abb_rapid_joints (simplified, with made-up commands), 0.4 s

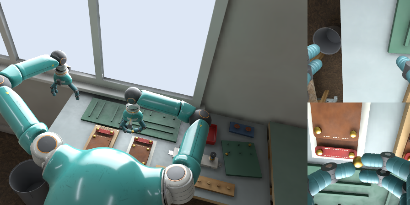R joints 109 36 -63 107 89 -101 -4, 417 16 105, -1 -1 -100, -15 99 -1, 5, tips 0 -13 129, 12 11 131, -12 7 130. L joints 126 91 -100 93 -75 81 -65, 527 405 130, 0 1 -100, -1 -100 -1, 106, tips 0 62 145, 12 -61 147, -12 -61 147. Torso joints 369. Base. Camera -392 -209 1158, 69 12 -71, 23 -97 7
T_ROB_R: MoveAbsJ [108.7,35.8,-63.2,107.2,88.9,-100.7,-4.0], v10, fine, tool0;
T_ROB_R: g_MoveTo 5.4;
T_ROB_R: Set_thumb [0.0,-13.2,129.2];
T_ROB_R: Set_index [11.5,11.4,131.0];
T_ROB_R: Set_middle [-11.5,7.2,129.7];
T_ROB_L: MoveAbsJ [125.8,91.3,-100.4,93.0,-74.5,81.5,-65.1], v10, fine, tool0;
T_ROB_L: g_MoveTo 105.6;
T_ROB_L: Set_thumb [0.0,62.1,145.0];
T_ROB_L: Set_index [11.5,-60.7,146.6];
T_ROB_L: Set_middle [-11.5,-60.5,146.6];
Set_torso [369.3];
Set_base [0.0,0.0,0.0];

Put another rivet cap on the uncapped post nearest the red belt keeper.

T_ROB_R: MoveAbsJ [112.9,20.2,-66.1,95.2,86.0,-98.9,7.1], v300, fine, tool0;
T_ROB_R: g_MoveTo 2.5;
T_ROB_R: Set_thumb [0.0,-10.8,127.6];
T_ROB_R: Set_index [11.5,8.9,129.9];
T_ROB_R: Set_middle [-11.5,7.3,129.5];
T_ROB_L: MoveAbsJ [125.8,91.3,-100.4,93.0,-74.5,81.4,-65.1], v10, fine, tool0;
T_ROB_L: g_MoveTo 106.2;
T_ROB_L: Set_thumb [0.0,62.0,145.1];
T_ROB_L: Set_index [11.5,-61.0,146.5];
T_ROB_L: Set_middle [-11.5,-60.9,146.5];
Set_base [0.0,-0.1,0.0];
